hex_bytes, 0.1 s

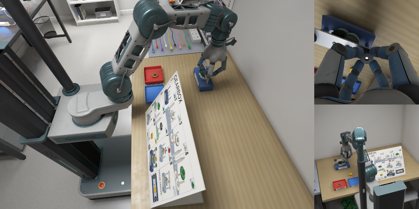R 231 574 628, 0 100 0, -31 0 -95, 24, tips 0 -21 157, 22 0 157, 0 22 158, -22 0 157. Base. Camera 1553, -4 80 60, 100 5 0

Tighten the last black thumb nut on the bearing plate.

800800800800800800D348007E480381E80080380081F8047E3800802800800800
